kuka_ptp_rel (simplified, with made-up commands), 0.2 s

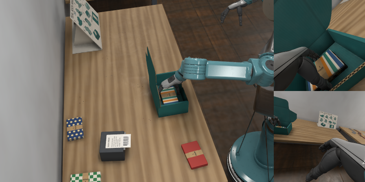R joints 34 48 1 124 75 -90 30, 460 -251 970, -11 41 -91, 97 26 0, 91, tips 15 -6 125, 21 100 126, 4 100 126. L joints -61 138 41 111 53 -70 128, 527 312 815, 0 0 -100, -69 -72 0, 90, tips 15 6 124, 21 -99 125, 4 -99 125. Torso joints 235. Base. Camera -171 1369 2119, 46 -53 -71, -80 -60 -7

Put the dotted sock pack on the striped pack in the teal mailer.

R: GRIP(90.9)
L: PTP_REL {A1 0.81, A2 -0.26, A3 0.08, A4 0.45, A5 0.56, A6 -0.31, A7 -0.46}
L: GRIP(90.5)
